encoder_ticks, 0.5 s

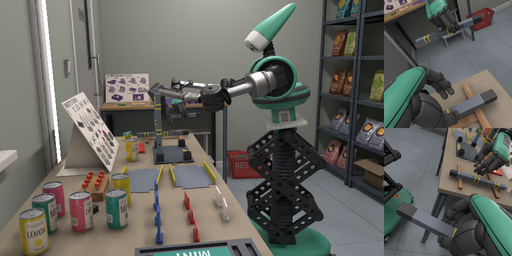R joints 72 40 -51 62 103 -102 -65, 525 -245 896, -30 0 -95, -1 100 0, 15, tips 16 32 124, 24 62 125, 7 62 125, -10 43 56, -22 42 51. L joints 80 26 -68 65 105 -75 -36, 561 37 899, -29 -9 -95, -27 96 -1, 28, tips 15 -26 124, 24 -68 125, 6 -68 125, -10 -40 66, -21 -39 59. Torso joints 221. Base. Camera 216 1749 1229, 13 -97 -20, -99 -13 -2
2868,2509,1467,2749,3224,884,1310,15,16,32,124,24,62,125,7,62,125,-10,43,56,-22,42,51,2963,2344,1273,2792,3246,1190,1634,28,15,-26,124,24,-68,125,6,-68,125,-10,-40,66,-21,-39,59,221,0,0,2048

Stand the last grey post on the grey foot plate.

2868,2509,1467,2749,3225,884,1310,0,18,53,117,22,52,121,6,50,119,-10,43,56,-21,41,52,2952,2332,1274,2761,3245,1192,1618,27,15,-26,124,24,-68,125,6,-69,125,-10,-40,67,-21,-39,59,221,0,0,2048
